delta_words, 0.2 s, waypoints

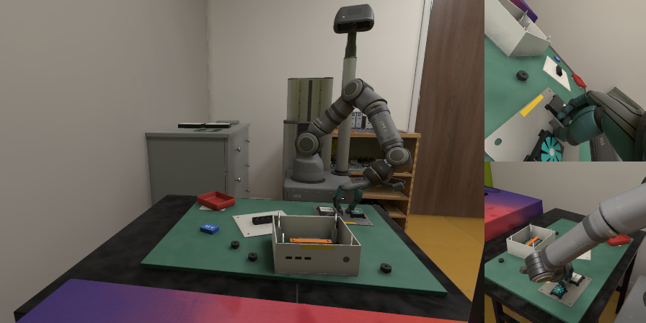R 317 316 761, -23 97 4, -96 -23 15, 12, tips 13 28 104, 20 53 106, 5 53 106. Base. Camera 1010, 0 21 98, 100 0 0

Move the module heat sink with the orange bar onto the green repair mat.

R up 8 tipaway 0 open 2t500498500i500501500m500501500 B500501500
